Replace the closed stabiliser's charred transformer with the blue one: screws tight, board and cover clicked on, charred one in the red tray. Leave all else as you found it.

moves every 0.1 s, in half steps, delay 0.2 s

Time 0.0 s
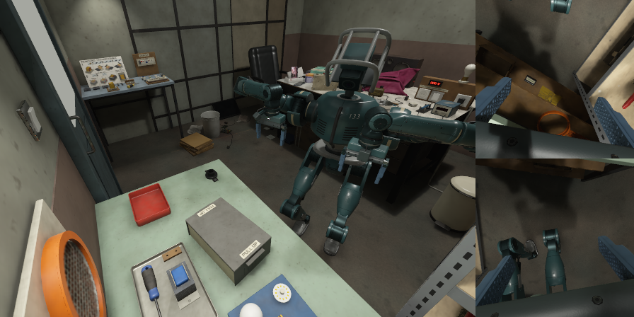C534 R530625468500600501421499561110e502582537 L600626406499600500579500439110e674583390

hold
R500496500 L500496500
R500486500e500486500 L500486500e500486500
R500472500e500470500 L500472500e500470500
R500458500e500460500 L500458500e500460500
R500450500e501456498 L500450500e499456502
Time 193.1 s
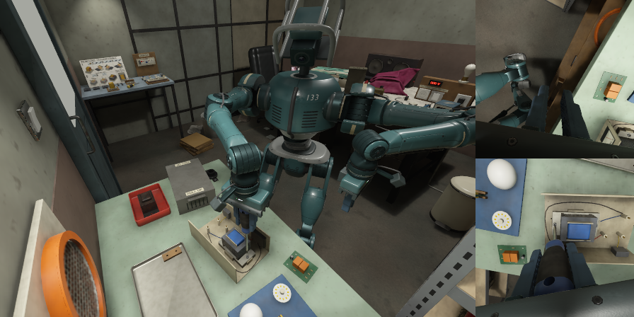C534 R499624350500600500415500553032e479568423 L575626368499600500428500431017e650566377

R500518500
R500512500500518500500
R500506500502564501500
R500506500502602501500
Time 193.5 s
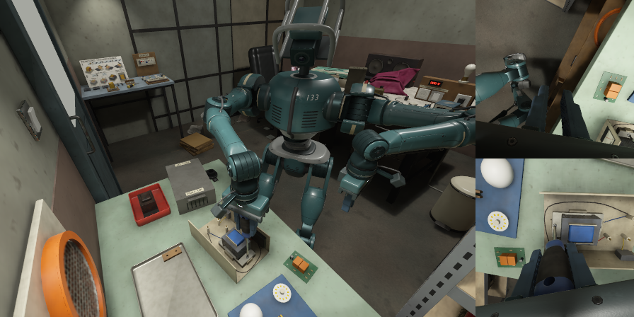C534 R499629350500600500416500554032e479570423 L575626368499600500428500431017e650566377

R499506502502614501500
R499506502501618498500
R499506502501618498500
R500506500502620499500e504490501
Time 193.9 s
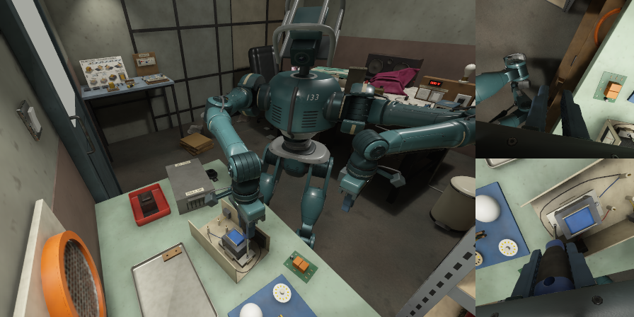C534 R499629350500600500473500596032e478569423 L575626368499600500428500431017e650566377

R500506500502620499500
R500506500502618501500
R502506501502620501500
R500506500500618500500
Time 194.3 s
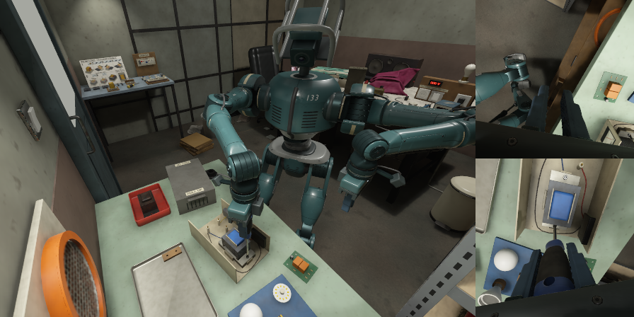C534 R499629351501600500557500582032e479567423 L575626368499600500428500431017e650566378

R500504500500616500500
R500504500500620500500
R501504498502620501500
R501504498502618501500
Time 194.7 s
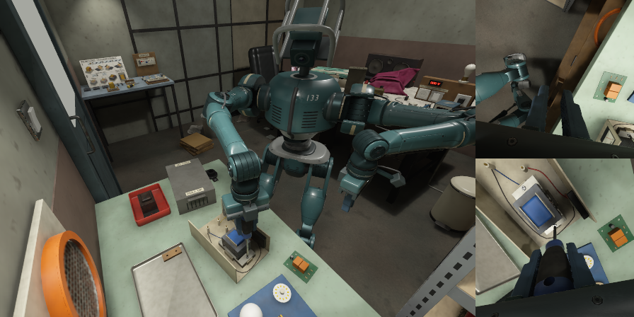C534 R499629351501600500600499509032e479566423 L575626368499600500428500431017e650566378

R501504498502616501500
R500504500502616501500
R500504500502618501500e510484501
R500504500502618501500
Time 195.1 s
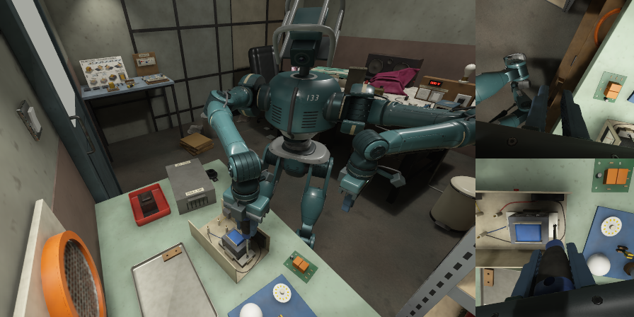C534 R499629351500600500571500429032e480564423 L575626368499600500428500431017e650566378

R501504498501618502500
R501504498502618501500
R500504500502618501500
R500504500502600501500
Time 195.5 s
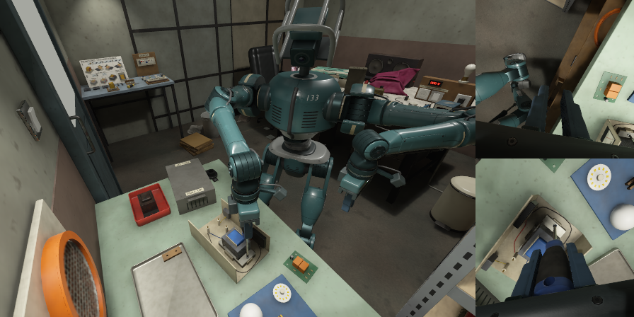C534 R499629351500600500491500400032e483562423 L575626368499600500428500431017e650566378

R500504500502556501500
hold
hold
R500496500
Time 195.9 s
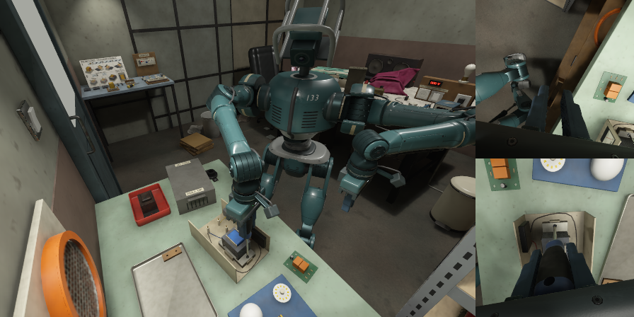C534 R499629350500600500438500421032e484561423 L575626368499600500428500431017e650566377

R500492500500492500500
R499490502500450500500
R499494502499406502500
R499500502499386502500
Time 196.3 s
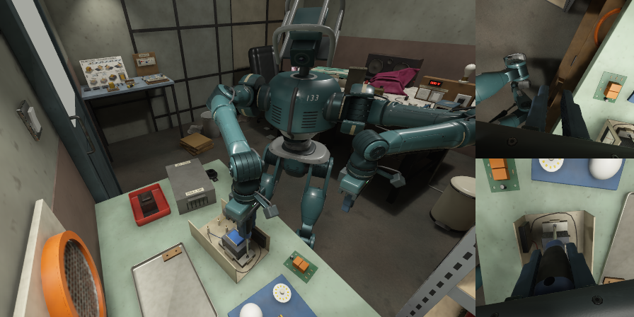C534 R499628350500600500443500418032e483561423 L575626368499600500428500431017e650566377

R500500500498386499500
R498498499498384499500
R498500499498384499500
R499500502499384502500
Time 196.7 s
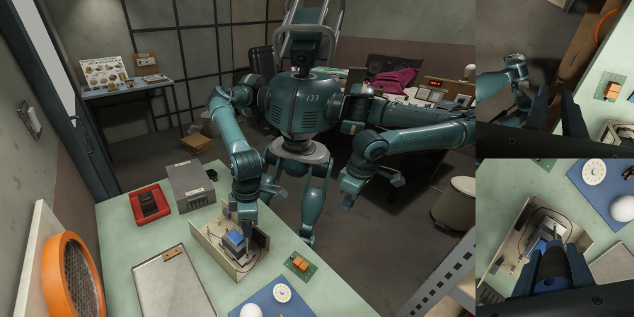C534 R499628351500600500523500403032e481563423 L575626368499600500428500431017e650566378

R499500502498382501500
R500498500498384499500
R498500499500384500500
R498500499499382502500
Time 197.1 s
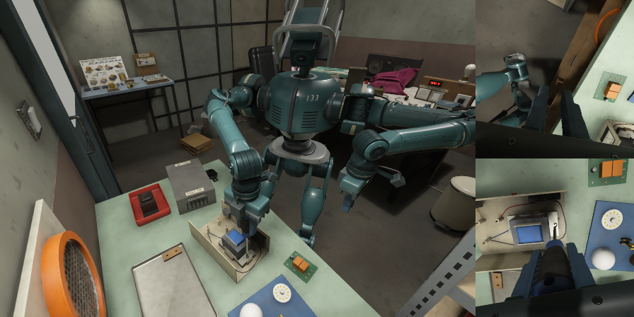C534 R499628351500600499589500455032e480565423 L575626368499600500428500431017e650566378

R500500500498384499500e498502499
R500500500498382499500
R499498498498384499500
R501500498500382500500
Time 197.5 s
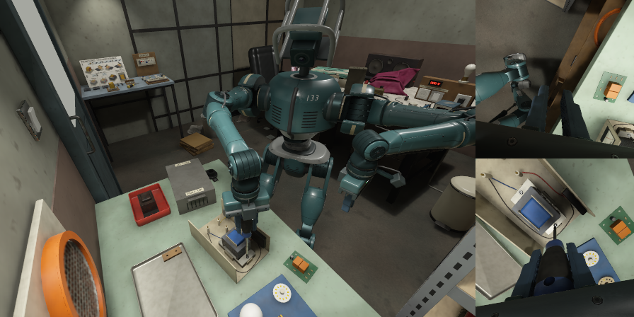C534 R499628351500600500592500540032e479566423 L575626368499600500428500431017e650566378

R500500500499382502500
R500500500498384501500
R500498500498384499500
R501500498500382500500
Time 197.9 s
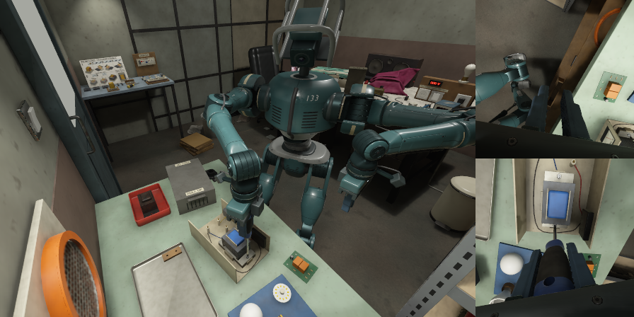C534 R499628351500600500528500596032e479568423 L575626368499600500428500431017e650566378

R501500498500384500500
R500500500498382499500
R500500500498388499500
R500500500499432502500
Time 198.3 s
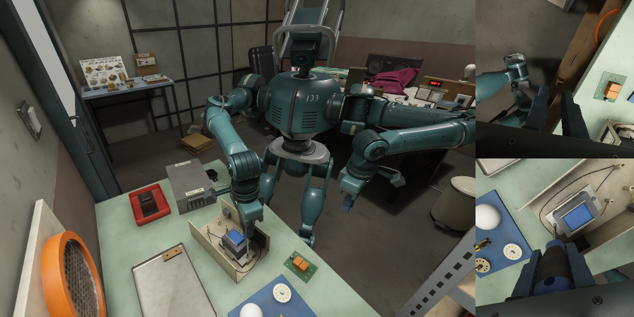C534 R499628350500600500444500583032e479570423 L575626368499600500428500431017e650566378

hold
R502498501500496500500
R500498500
hold
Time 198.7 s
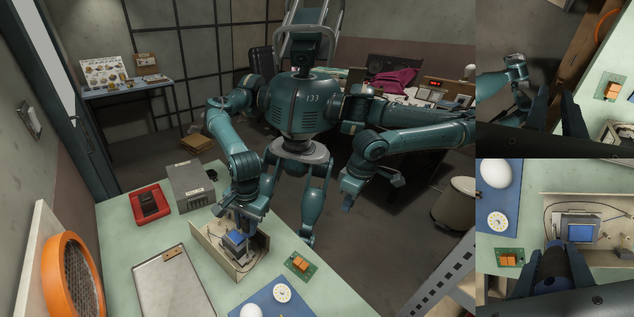C534 R499628350500600500415500553032e479570423 L575626368499600500428500431017e650566378

R500502500
R502508501
R502514501500508500500
R502512501500548500500e500496500
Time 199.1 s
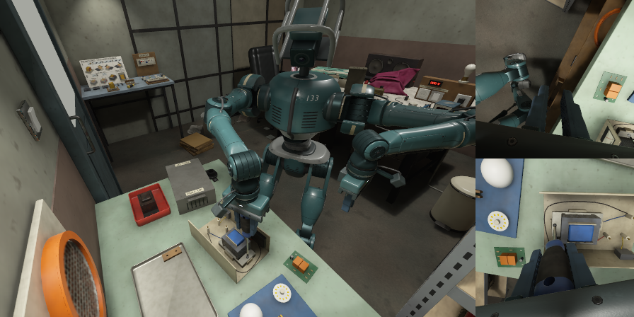C534 R499628350500600500415500553032e479570423 L575626368499600500428500431017e650566378

R500506500500592500500
R500506500502612501500
R500506500502616499500
R500506500500620500500
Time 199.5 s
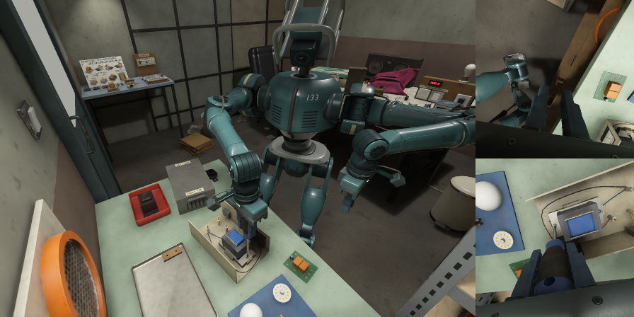C534 R499629350500600500456500590032e479569423 L575626368499600500428500431017e650566377

R501506502500620500500
R500506500501616498500
R500506500502618499500
R502506501502620499500
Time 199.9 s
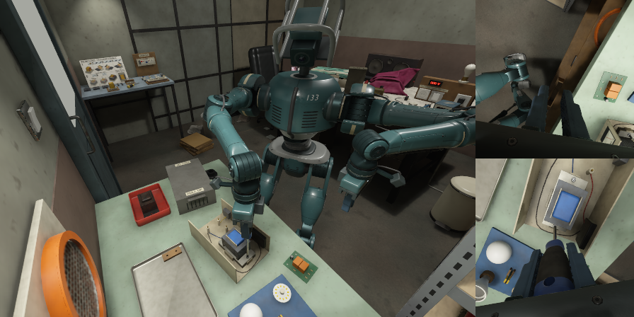C534 R499629351500600500541500591032e479568423 L575626368499600500428500431017e650566377

R502506501500616500500
R502506501500616500500e504488499
R502506501502620499500
R502506499502620499500
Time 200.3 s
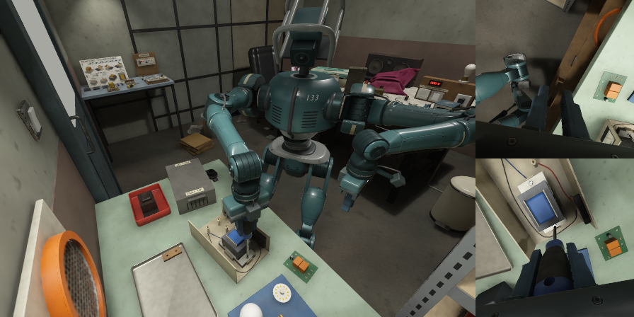C534 R499629351500600500596500527032e480566423 L575626368499600500428500431017e650566377

R502506501502618501500
R502506501500618500500
R502506501501616498500
R501506498501618498500
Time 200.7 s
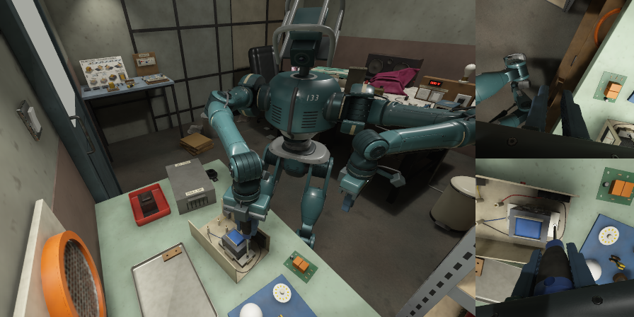C534 R499629351499600500582500442032e481565423 L575626368499600500428500431017e650566378

R502506499502618499500
R502506499502618499500
R502506499502618499500
R501506498501618498500e511486499
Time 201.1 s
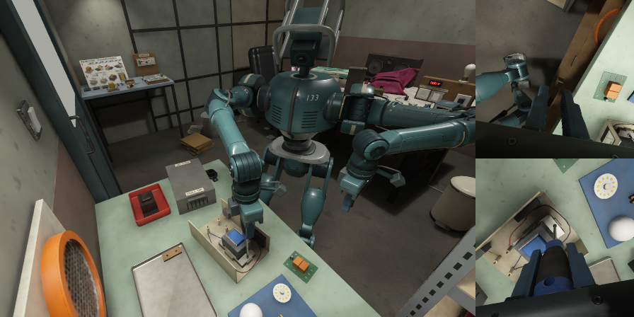C534 R499629351500600500508500400032e482563423 L575626368499600500428500431017e650566378

R502506499500610500500
R502498499500570500500
R502492501500518500500
R500490500501458498500
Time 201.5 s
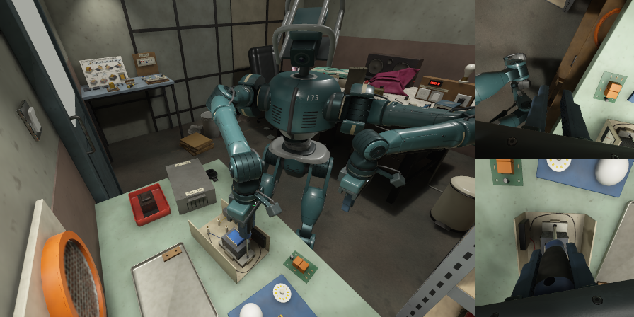C534 R499629351500600500440500420032e484561423 L575626368499600500428500431017e650566378

R500494500500408500500
R498498499498388499500
R499500502498384499500
R499500502498382501500
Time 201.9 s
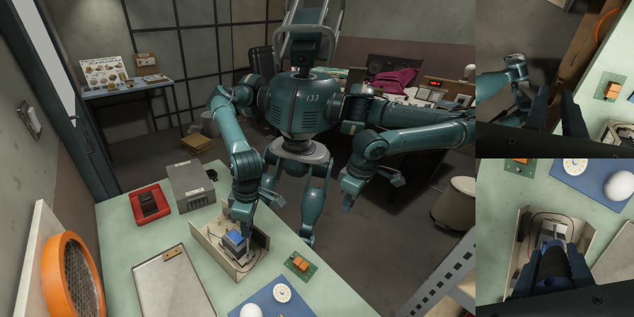C534 R499628350500600500490500400032e483562423 L575626368499600500428500431017e650566378

R500500500498384501500
R500500500499384502500
R498500499499384502500
R500498500498382499500
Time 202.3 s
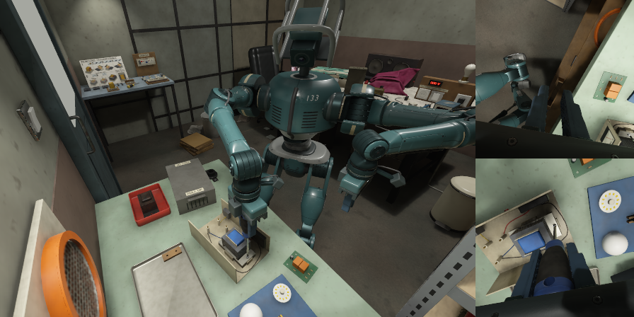C534 R499628351500600500570500429032e481564423 L575626368499600500428500431017e650566378

R500498500498382499500
R500500500500384500500
R500500500499384502500
R500500500498382499500
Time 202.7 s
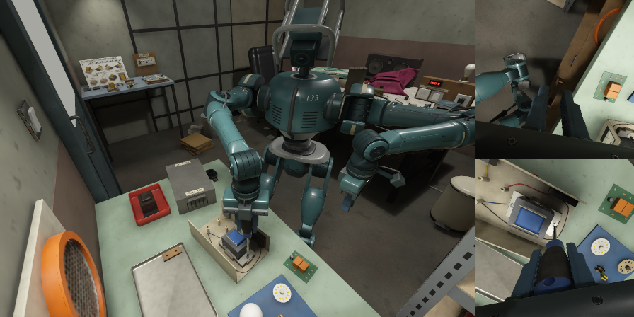C534 R499628351500600500600500508032e480566423 L575626368499600500428500431017e650566378

R498500499498384499500
R498500499500384500500
R500500500499384502500e502500499
R501500498498382501500
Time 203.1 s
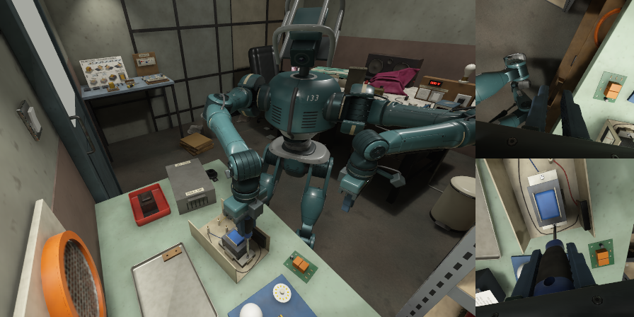C534 R499628351500600500558500582032e479568423 L575626368499600500428500431017e650566378

R500498500498382499500
R500500500500384500500
R500500500500382500500
R500500500500382500500
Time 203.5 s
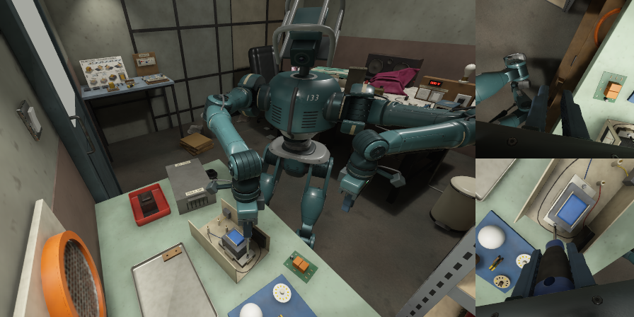C534 R499628350500600500474500597032e479569423 L575626368499600500428500431017e650566378

R500500500498394499500
R501508498498432499500
R500514500500482500500
R500510500502544501500
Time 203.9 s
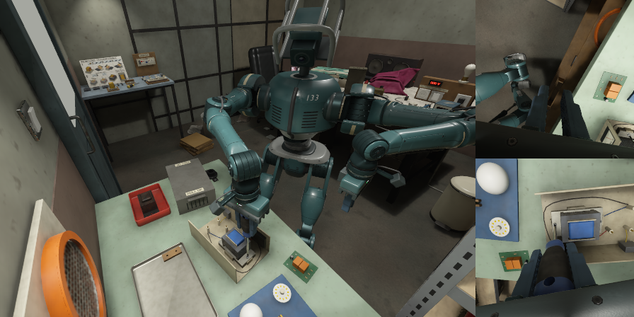C534 R499628350500600500416500555032e479570423 L575626368499600500428500431017e650566377

R500506500500592500500
R500506500500614500500
R500506500502620501500e503490503
R500506500502620499500
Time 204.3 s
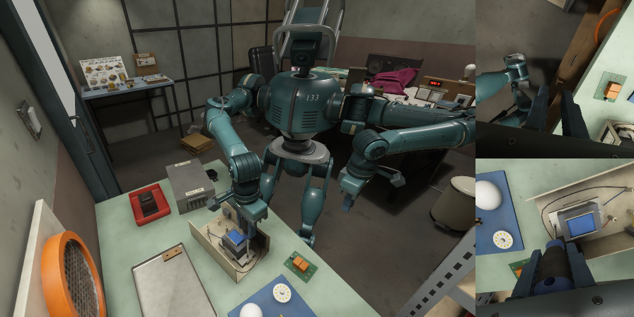C534 R499629350500600500456500590032e479570423 L575626368499600500428500431017e650566378

R500506500500618500500
R501506502500620500500
R502506501500620500500
R500506500502620499500
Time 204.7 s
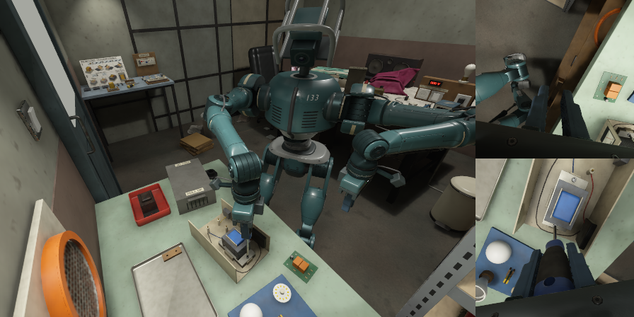C534 R499629351500600500541501591032e479568423 L575626368499600500428500431017e650566377

R500506500502618499500
R502506501500618500500
R502506501500618500500
R502506501502620499500
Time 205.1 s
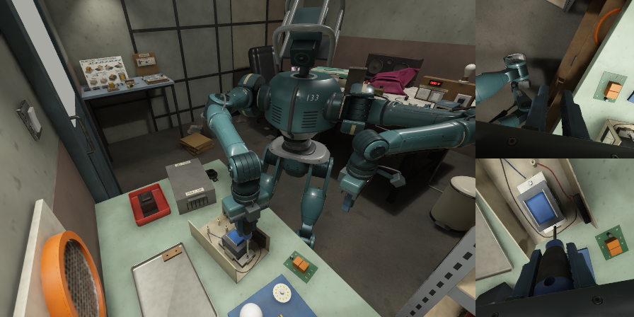C534 R499629351500600500596500527032e480567423 L575626368499600500428500431017e650566377

R502506499502618499500
R502506501502620501500e508488500
R502506501500620500500
R502506501501620498500
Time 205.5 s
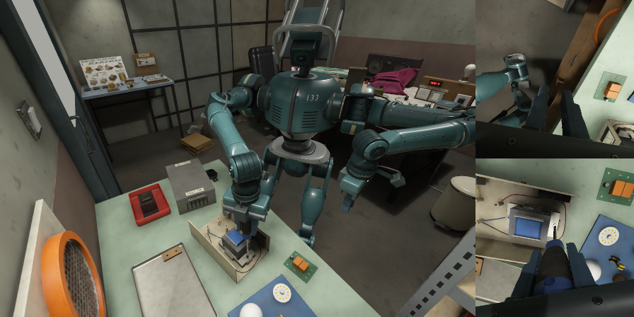C534 R499629351500600500582500443032e481565423 L575626368499600500428500431017e650566377

R501506498502618499500
R502506499502618499500
R502506499500618500500
R502506499500620500500
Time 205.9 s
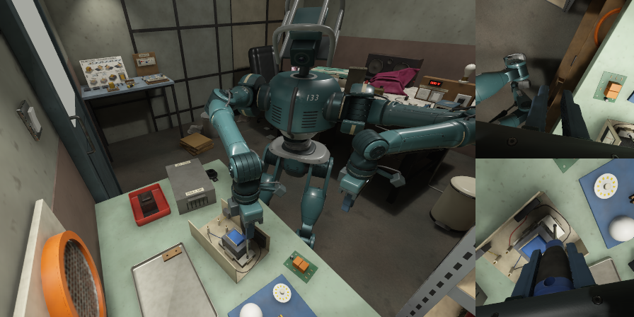C534 R499629351500600500509500400032e482564423 L575626368499600500428500431017e650566377

R501506498501612498500
R501498498501570498500
R502492501500526500500
R502490501500506500500
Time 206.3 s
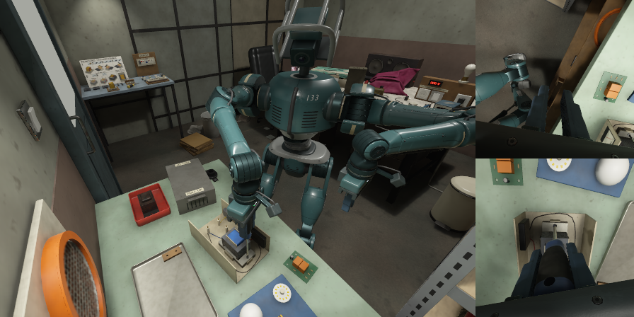C534 R499629350500600500440500420032e483562423 L575626368499600500428500431017e650566377

hold
hold
hold
R500498500500452500500
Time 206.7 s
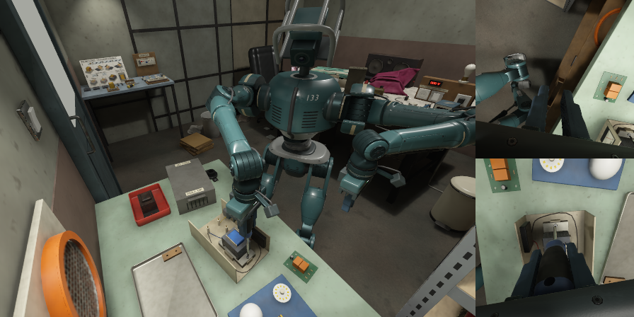C534 R500628351500600500438500421032e483561423 L575626368499600500428500431017e650566378

R500498500498402499500
R500500500498384499500
R499502502498384501500
R499500502499384502500e500502500
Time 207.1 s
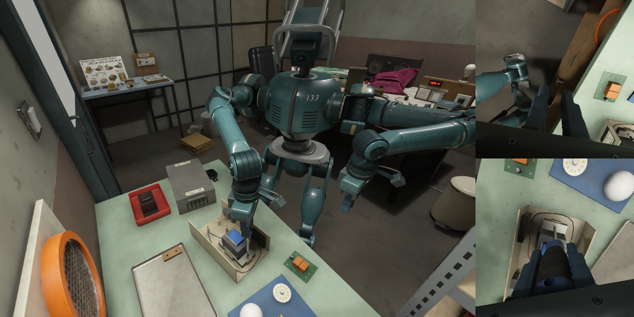C534 R500628351501600500490500400032e482563423 L575626368499600500428500431017e650566377

R500498500499384502500
R500498500498384499500
R498500499498382499500
R498500499498384499500
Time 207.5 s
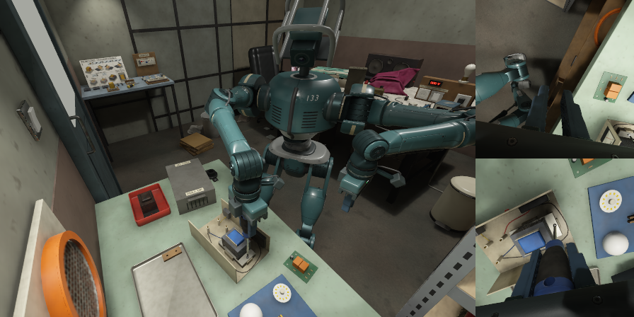C534 R500628351500600500570500429032e481564423 L575626368499600500428500431017e650566378

R500500500500384500500
R500500500499384502500
R500500500498382501500
R500500500498384499500
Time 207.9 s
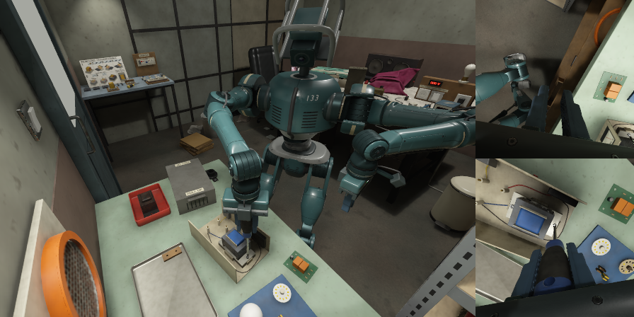C534 R499628351500600500600500509032e480566423 L575626368499600500428500431017e650566378

R498500499498382499500
R498500499500384500500
R500500500500384500500
R501500498498384499500
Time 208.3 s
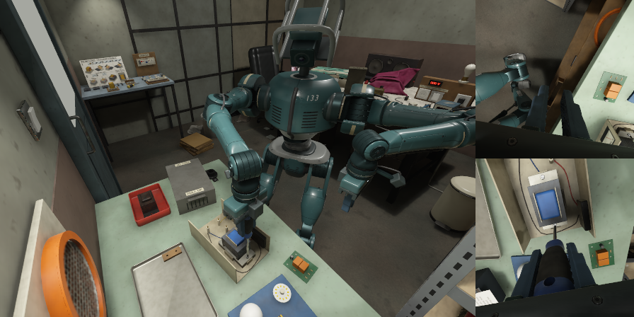C534 R499628351500600500557500582032e479568423 L575626368499600500428500431017e650566378

R500500500498384501500e498498501
R500500500498382501500
R500498500500384500500
R500500500500382500500
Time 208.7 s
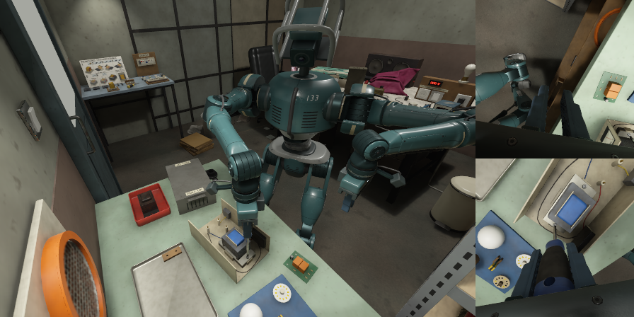C534 R499628350500600499474501597032e479568423 L575626368499600500428500431017e650566378

R501500498500392500500
R500508500500430500500
R502514501500482500500
R500512500500544500500
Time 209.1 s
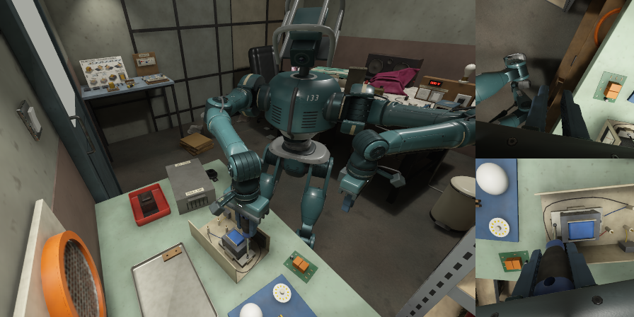C534 R499629350500600500416500555032e479570422 L575626368499600500428500431017e650566378

R500506500500592500500
R500506500500614500500
R500506500500620500500
R500506500501618498500
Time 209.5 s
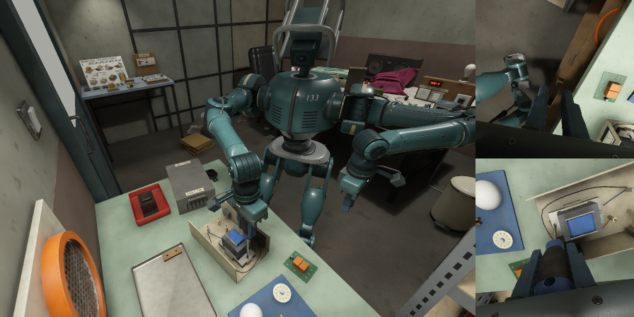C534 R499629350500600500457500590032e479570423 L575626368499600500428500431017e650566378

R500506500502620499500e504492501
R500506500502620499500
R502506501502620501500
R501506502502618501500
